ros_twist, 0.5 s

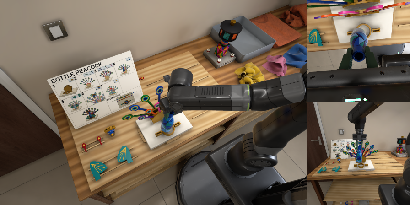R 363 254 235, 4 5 -100, -4 -100 -5, 27. Base. Camera 62 513 944, 46 -27 -85, -48 -88 2

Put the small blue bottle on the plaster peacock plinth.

twist: {linear: {x: 0.012, y: -0.021, z: -0.050}, angular: {x: -0.09, y: 0.07, z: 0.06}}
gripper: {position: 0.021}
cmd_vel: {linear: {x: 0.000, y: 0.000}, angular: {z: 0.000}}
